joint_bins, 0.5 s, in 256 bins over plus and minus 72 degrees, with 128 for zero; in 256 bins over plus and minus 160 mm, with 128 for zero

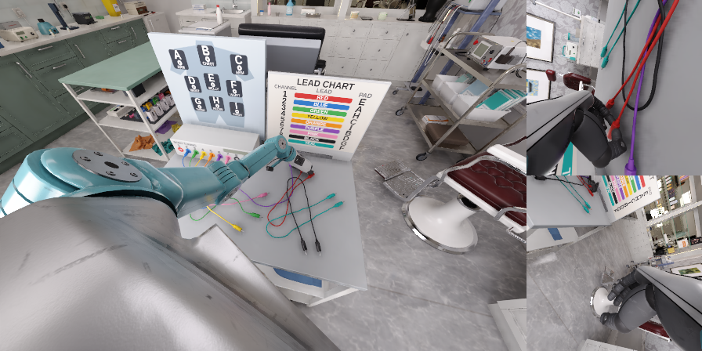R joints 99 83 -114 133 35 -50 29, 429 -339 178, 24 -34 -91, 82 57 0, 24, tips 15 27 124, 21 66 125, 4 66 125. L joints 40 19 -11 50 61 -53 -106, 629 289 0, 52 15 -84, -26 96 0, 1, tips 18 -35 106, 18 -58 107, 7 -44 70. Torso joints 349. Base. Head 43 50. Camera 110 53 601, 47 44 -76, 68 -73 0

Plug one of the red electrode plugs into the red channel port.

128 128 128 128 128 128 128 64 128 128 128 128 128 128 128 128 128 125 131 128 138 127 124 136 0 128 128 128 128 128 128 128 128 125 128 128 128 128 128 128
